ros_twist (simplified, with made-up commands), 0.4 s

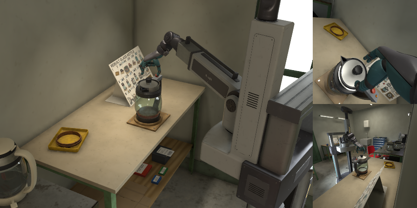R 685 -89 309, 0 0 -100, 85 52 1, 73, tips 15 4 122, 24 91 123, 6 91 123, -9 31 77, -18 31 69. Base. Camera -489 1177 1041, 58 -66 -47, -74 -67 3

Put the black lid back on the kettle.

twist: {linear: {x: -0.080, y: -0.048, z: 0.109}, angular: {x: 0.01, y: 0.01, z: 0.00}}
gripper: {position: 0.093}
thumb: {thumb_x: 0.000, thumb_y: -0.024, thumb_z: 0.000}
index: {index_x: 0.000, index_y: 0.021, index_z: -0.006}
middle: {middle_x: 0.000, middle_y: 0.023, middle_z: 0.000}
ring: {ring_x: 0.000, ring_y: 0.000, ring_z: 0.000}
little: {little_x: -0.001, little_y: 0.001, little_z: 0.003}
cmd_vel: {linear: {x: 0.000, y: 0.000}, angular: {z: 0.000}}
